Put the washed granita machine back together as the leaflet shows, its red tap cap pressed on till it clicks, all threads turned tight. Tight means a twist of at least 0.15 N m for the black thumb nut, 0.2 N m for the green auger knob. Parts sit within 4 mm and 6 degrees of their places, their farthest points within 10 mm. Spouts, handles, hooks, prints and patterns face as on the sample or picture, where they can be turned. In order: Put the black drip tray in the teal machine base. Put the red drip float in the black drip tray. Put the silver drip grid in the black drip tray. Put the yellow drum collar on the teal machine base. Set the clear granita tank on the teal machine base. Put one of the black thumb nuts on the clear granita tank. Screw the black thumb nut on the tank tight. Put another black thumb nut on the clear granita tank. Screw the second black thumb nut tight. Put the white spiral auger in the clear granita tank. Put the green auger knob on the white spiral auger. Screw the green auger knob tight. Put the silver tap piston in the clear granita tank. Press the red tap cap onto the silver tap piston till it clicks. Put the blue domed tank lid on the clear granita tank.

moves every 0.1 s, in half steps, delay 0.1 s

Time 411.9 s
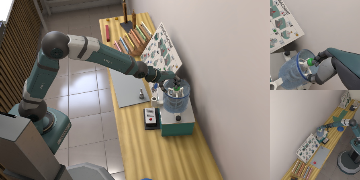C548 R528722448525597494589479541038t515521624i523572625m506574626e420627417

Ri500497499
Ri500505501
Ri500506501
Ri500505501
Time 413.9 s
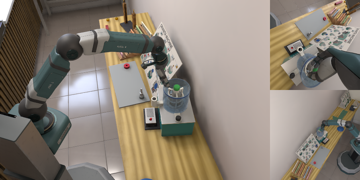C548 R523717450542577452476561576023t515528625i524566625m506565625e430637425

R494530492478416531500t500506500i500495500m500495500
R497530493486440523500
R498526496493468514500t500506500i500495500m500494500
R499518498498492505500t500506500i500495500m500495500
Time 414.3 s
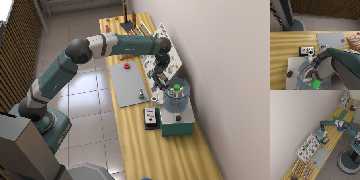C548 R522722449548580463438561549012t515533625i523560625m506559625e436643427

R502514499499510503500t500505499i500496500m500496500
R510510502500540500500t500505500i501497501m500497501
R518510506500572500500t500505500i501497501m500497501
R527510508499598498500i500496500m500497501
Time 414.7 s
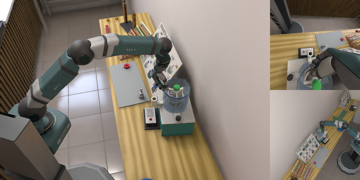C548 R521722450541580456446560559002t515538624i524555625m506554624e437644428

R529508507500612500500i500498500m500501501
R524502505501616497500t500506498i500499500m500498499
R522500501501618497500t501511496i499496499m500495498
R524500496502616495500t501515494i498493497m499493496
